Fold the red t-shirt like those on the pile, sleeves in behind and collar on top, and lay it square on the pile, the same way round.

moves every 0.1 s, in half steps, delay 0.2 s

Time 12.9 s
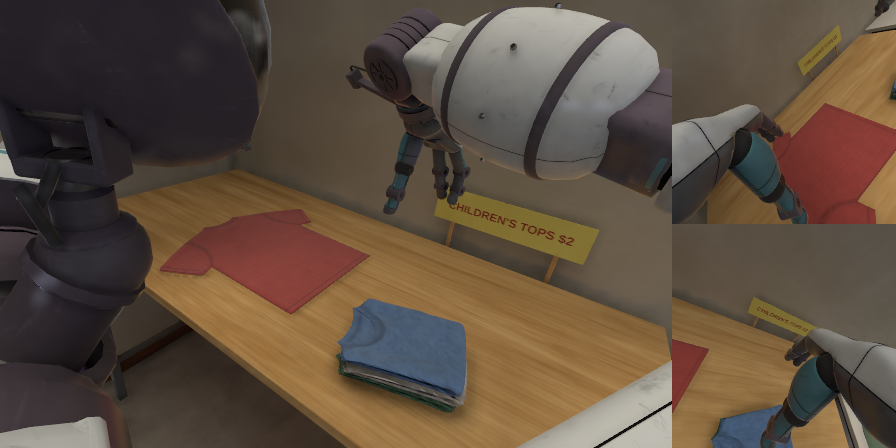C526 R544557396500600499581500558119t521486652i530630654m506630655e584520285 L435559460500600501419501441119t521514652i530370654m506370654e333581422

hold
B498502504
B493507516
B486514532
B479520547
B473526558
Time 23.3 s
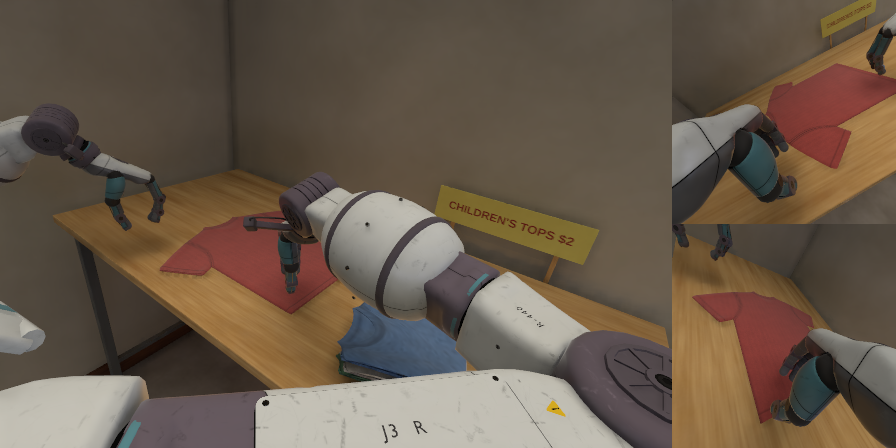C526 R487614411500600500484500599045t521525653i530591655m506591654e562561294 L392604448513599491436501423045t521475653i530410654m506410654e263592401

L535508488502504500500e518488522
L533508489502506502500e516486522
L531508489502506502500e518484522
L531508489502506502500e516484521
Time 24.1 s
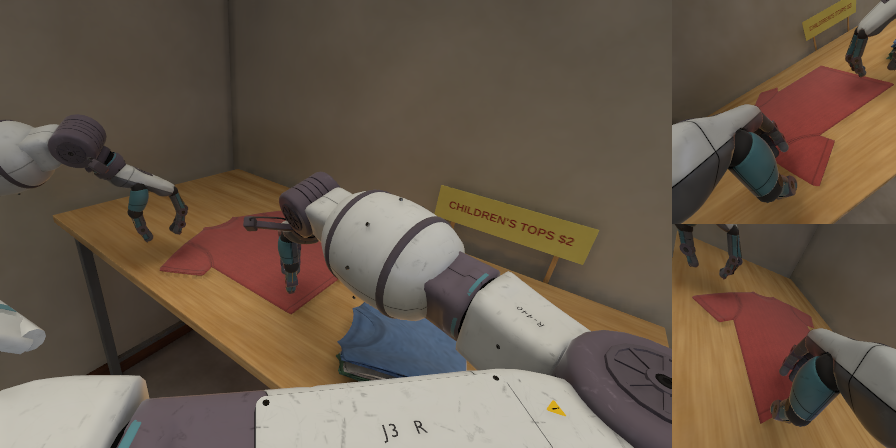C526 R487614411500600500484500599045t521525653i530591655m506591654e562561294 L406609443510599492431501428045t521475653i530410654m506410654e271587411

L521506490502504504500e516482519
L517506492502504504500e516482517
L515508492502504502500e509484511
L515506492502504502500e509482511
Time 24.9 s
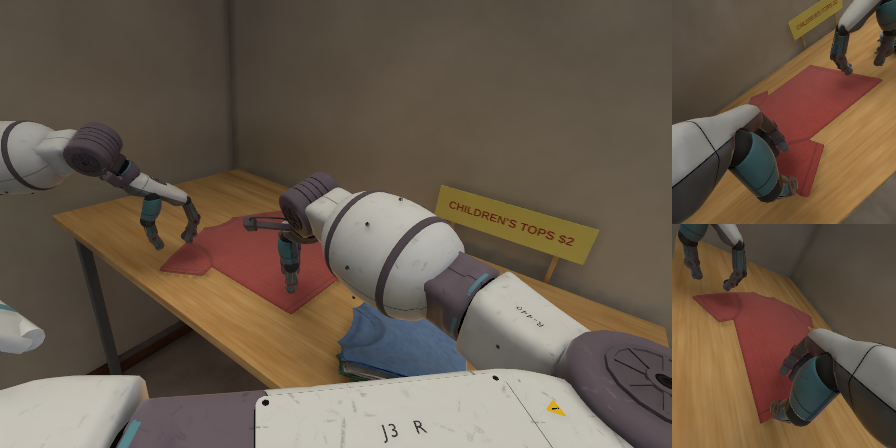C526 R487614411500600500484500599045t521525653i530591655m506591654e562561294 L413612440505600496427501432045t521475653i530410654m506410654e277579418

L508504497502502502500e507484507
L506506497502502502500e505486506
L504504498502502502500e507484505
L506504495502502502500e505486506
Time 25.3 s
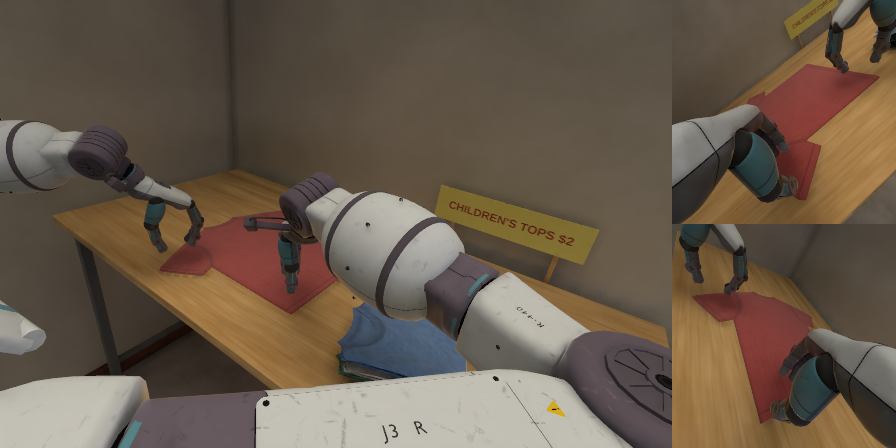C526 R487614411500600500484500599045t521525653i530591655m506591654e562561294 L415613439503600498426501433045t521475653i530410654m506410654e279576420

Le504490504
L504502498500502502500
Le504490504
L502502498502500502500
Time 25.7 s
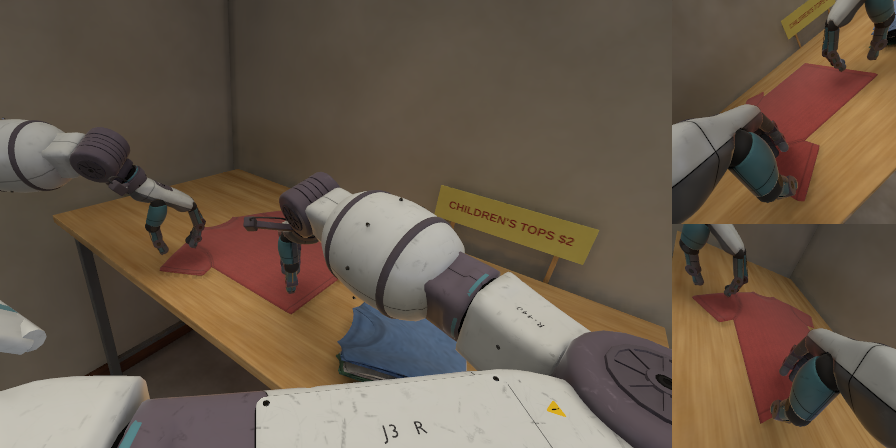C526 R487614411500600500484500599045t521525653i530591655m506591654e562561294 L416613438501600499425500434045t521475653i530410654m506410654e280573421

L502502500
hold
hold
hold
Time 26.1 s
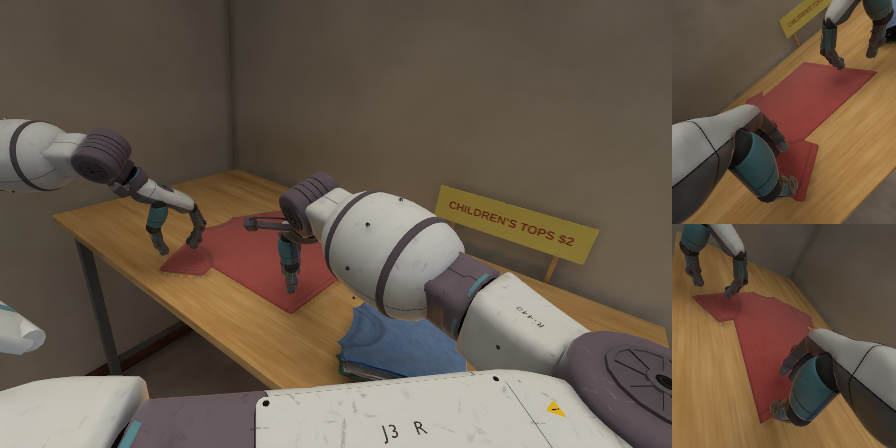C526 R487614411500600500484500599045t521525653i530591655m506591654e562561294 L416614438500600500425500434045t521475653i530410654m506410654e281572422

hold
R500504500 L500504498
R500510500 L500510500
R500516498 L500516500
R500520498 L498520502e500498498
R502522498 L498522502500502500500
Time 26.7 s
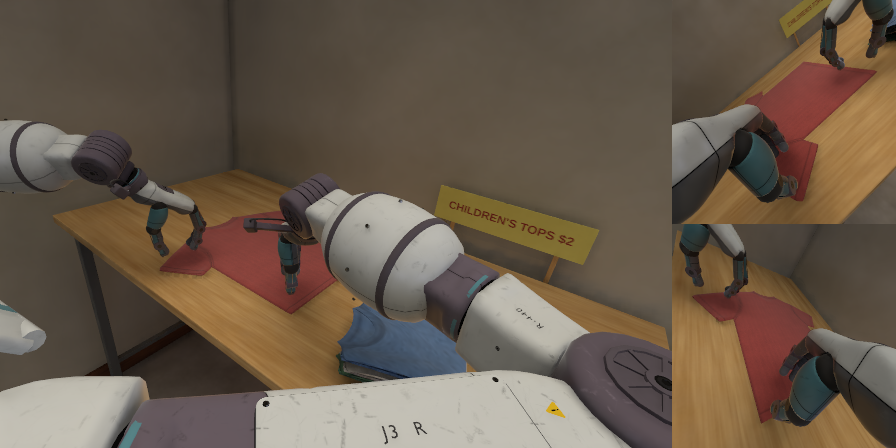C526 R487615411500600500484500599045t521525653i530591655m506591654e562562294 L416615438500600500425500434045t521475653i530410654m506410654e281572422

R502522498 L498520502
R500522500498500500500 L498522500
R500520500 L498520500
R500516500 L498518502
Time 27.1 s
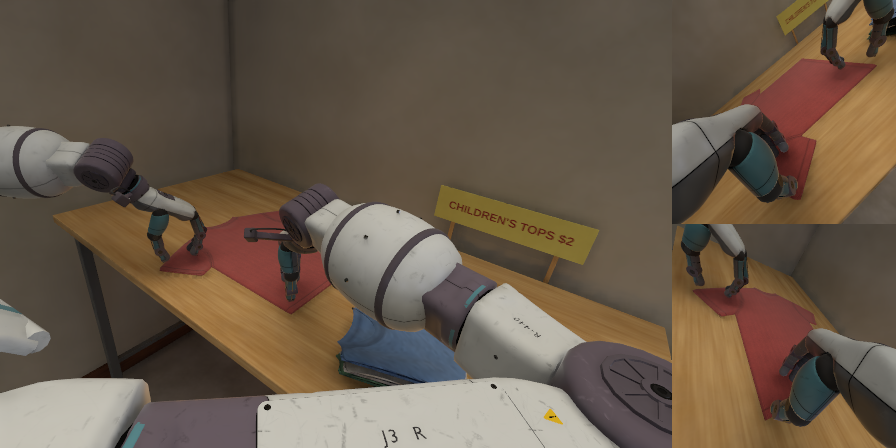C526 R487619411500600500484500599045t521525653i530591655m506591654e562564294 L416619438500600500424500435045t521475653i530410654m506410654e280573421

R500512498 L498512502
R500508498 L498506500
hold
hold
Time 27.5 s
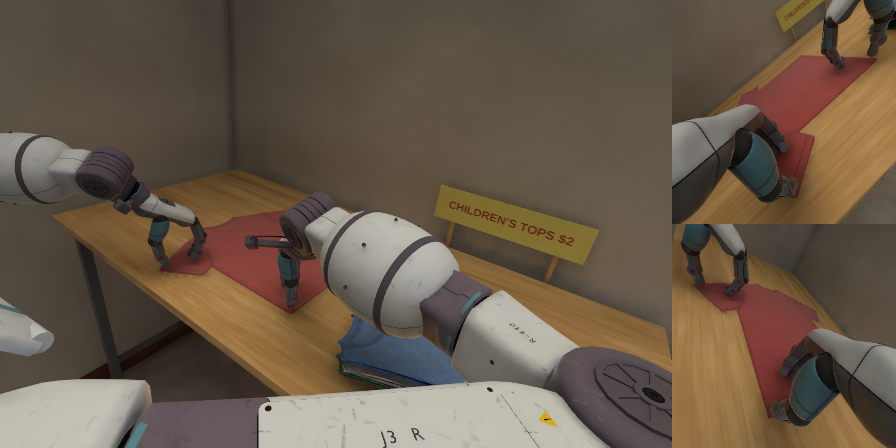C526 R487623411500600499483501599045t521525653i530591655m506591654e562565294 L416623439500600500424500435045t521475653i530410654m506410654e280574421

hold
L500502500
R500504500 L500504500
R500506500 L500506500
R500506500 L502506500
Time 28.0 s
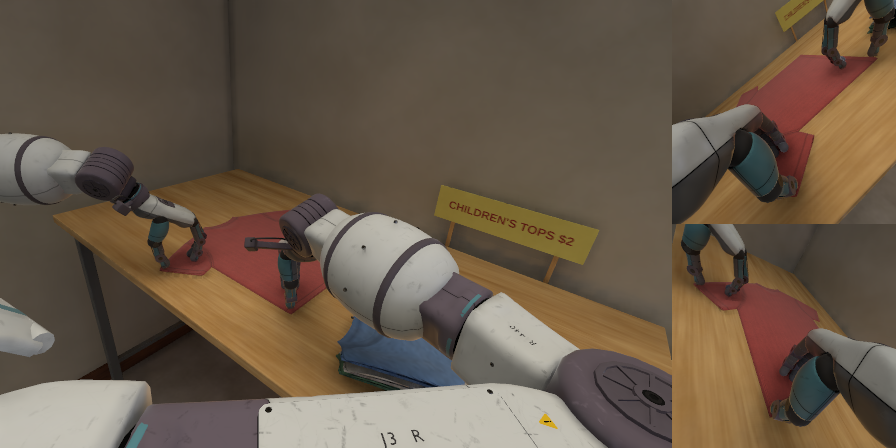C526 R487623411500600500484500599045t521525653i530591655m506591654e562566294 L415624439500600500424500435045t521475653i530410654m506410654e280574420

R500506502 L502506500
R500506500 L500506500
R500506500 L500506500
R500506500 L500506500m500499500
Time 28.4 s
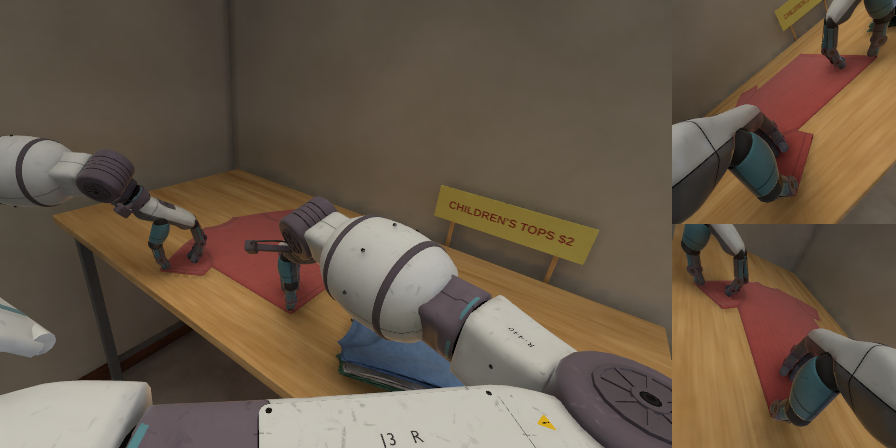C526 R487625411500600499483501599045t521525653i530591655m506591654e561566294 L416625439500600500424500435044t521475653i530410654m506410654e280575420

R500508500 Li500499500
R500508500
R500506500 L500508500
R500508500
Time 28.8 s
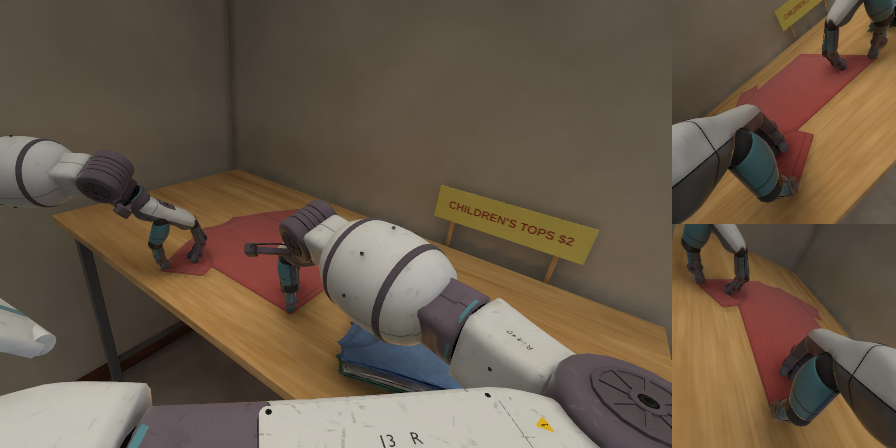C526 R487626411500600500483500599045t521525653i530591655m506590654e561567294 L416625439500600500424500435045t521475653i530410654m506410654e280575420

L500506500i501499501
Rm500501500 Lm500499501
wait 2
Lm499499501
R500508500500500500500i501501499 Lt500501501i500499500
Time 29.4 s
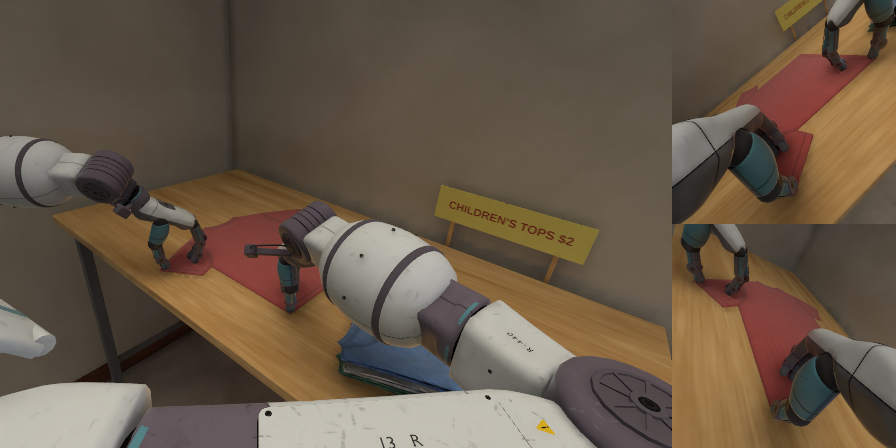C526 R487626411500600500484500599045t521525653i530590655m506591654e562567294 L416625439500600500424501435045t521475653i530409655m506409654e280575420

L500508500500500500500
R500506500502500500500 L500508500502500498500
L498508500502500498500
R500508500504500502500i500502501 L498508500502500498500m500499500
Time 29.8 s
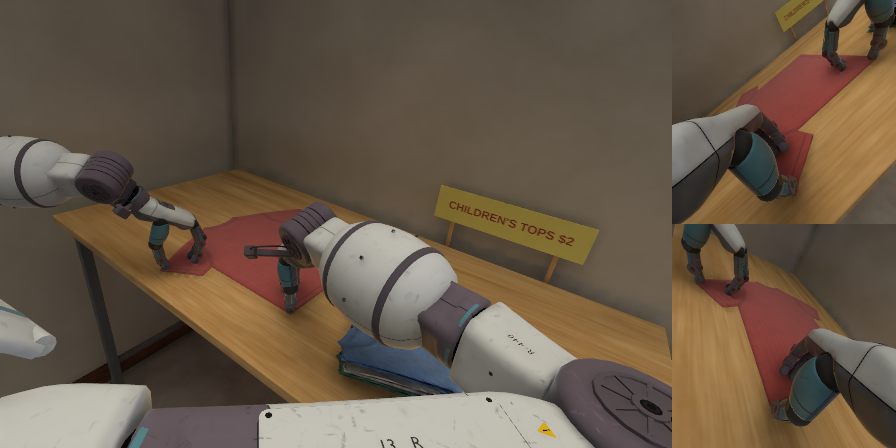C526 R487626411500600501484499599045t521525653i530591654m506591654e562568293 L416625439501600501424501435045t521475654i530409655m505409655e280575420

Rt500503500i499500501m500499500 Lt501501500m501499500
Rt500507499i499497500m500498500 Li500501500
Rt501508499i500496499 Lm500500499
Rt501506500 Lt501501500
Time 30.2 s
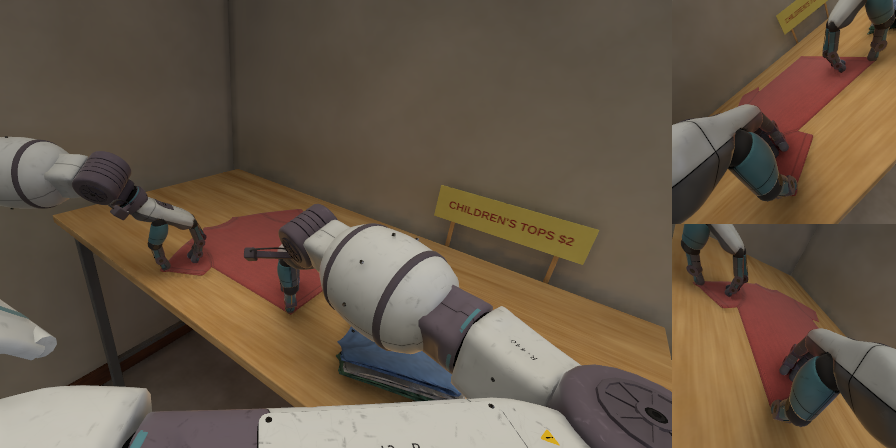C526 R487626411499600503484497599045t521526653i530592655m506591654e562568292 L416624438502600502424503435045t521474654i530409655m506408655e279575420

Rt500503500i500499500m500499500 Lm500501500
Rt500501500i500501500
Rt500506499i500498500m500498500 L500508502t501497500i500504500m500502500
R501508506500500500500t501515497i500491499m500495499 L502508504500500500500t500495500i500506500m500505500
R499506508498500498500t502525494i500485497m500492498 L504508504i500506500m500505500
R499506508t502524493i500485496m500491497 L505508506500500502500t500495500i500507500m500505500
